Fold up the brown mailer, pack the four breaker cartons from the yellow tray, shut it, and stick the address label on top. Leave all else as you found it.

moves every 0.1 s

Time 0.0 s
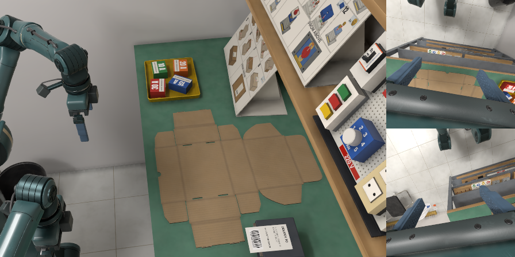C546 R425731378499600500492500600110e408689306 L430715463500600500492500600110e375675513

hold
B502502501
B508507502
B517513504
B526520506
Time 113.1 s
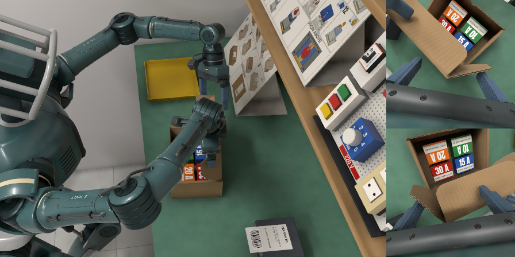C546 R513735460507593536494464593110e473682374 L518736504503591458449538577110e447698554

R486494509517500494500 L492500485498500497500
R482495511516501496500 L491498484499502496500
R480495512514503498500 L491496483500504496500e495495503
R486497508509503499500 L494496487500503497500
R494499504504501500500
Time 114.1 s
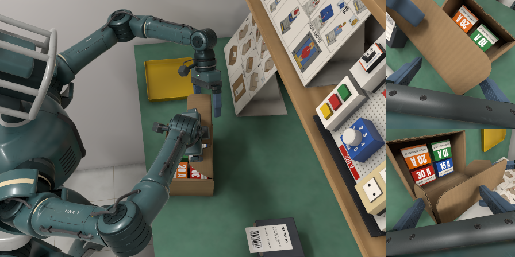C546 R504732465515580558494442581110e469684362 L513734496507590456454542578110e445697556

R470507506497504496500 L481505505497509498500
R468511505493500493500e491476510 L478507506495507496500
R475515503490494491500 L480509504494505495500
R481521501487491490500 L482512502494505493500
R482525502486492491500 L481514500494506492500
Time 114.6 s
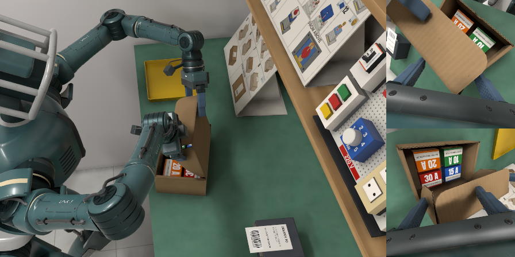C546 R492737466523584550486452587096e466674367 L504738498507586450466549580096e436702566

R484527502487494494500 L481516500495508490500
R487526502489497496500 L482517501495508490500
R494517501 L489512501497505494500
R499508500 L496505500
R502502500499500500500
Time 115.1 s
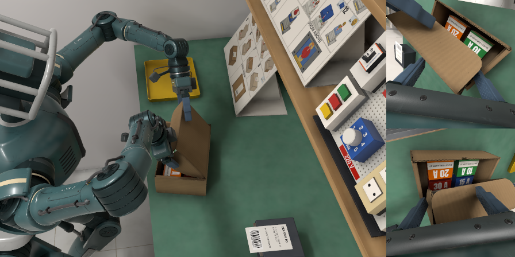C546 R485748466528589537476469592096e467671376 L497745498514581443482559579096e428708573

hold
R502501500
hold
R498503501499503501500e498495507 L497502501502502499500
R490507502495508502500 L492504504506506498500
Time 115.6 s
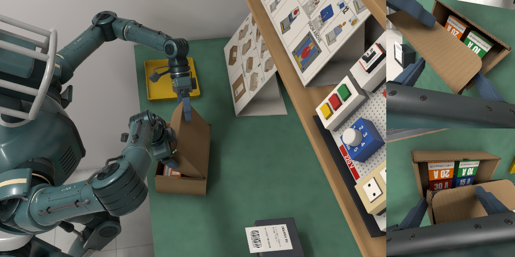C546 R485748466528589536476470592096e467671377 L497744498514581443482559579096e428708573

R483509503491513502500 L488506507510509497500e498491500
R481510503490514502500 L487506508512509497500e498490500
R484511501489511501500 L487507507513508497500
R489512498487505501500 L489509505514507497500
R494511496488502501500 L491508503512506497500
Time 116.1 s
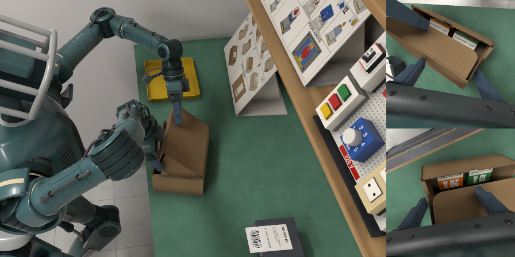C546 R477754467530594512495489599096e465665394 L490748502511591459498541591096e427704572

L496505502507503498500
hold
L500501500
hold
R499502501498500501500 L498502501503502500500
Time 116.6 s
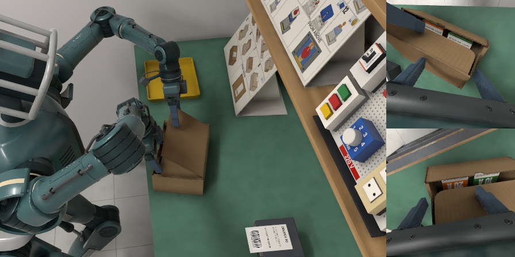C546 R476755466530595507496494600096e465665397 L489749502512593465501535594096e428704572

R494504502493502501500 L495506503509505499500
R489505501492503501500 L493509504513507498500
R484503498 L493510505513506497500
R482498492 L493511504513504498500
R482493483500498498500 L494512503513502498500
